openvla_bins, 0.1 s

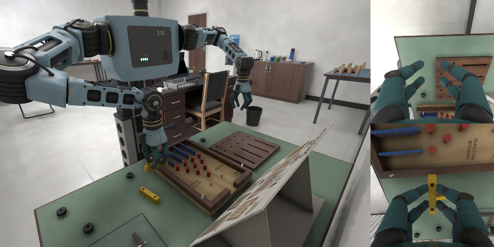R -99 131 628, 2 91 40, 63 31 -72, 9, tips 19 -12 131, 19 13 131, -19 13 131, -19 -13 131. L 296 -94 987, 2 91 41, 65 30 -70, 30, tips 18 23 131, 19 -23 131, -19 -23 131, -19 23 131. Base. Camera 1256, -2 -91 -41

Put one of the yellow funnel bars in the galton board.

148 123 133 128 136 132 0 128 128 128 128 128 128 128 128 128 128 128 128 128 128 128 128 128 128 69 128 128 128 128 128 128 128 128 128 128 128 128 128 128 128
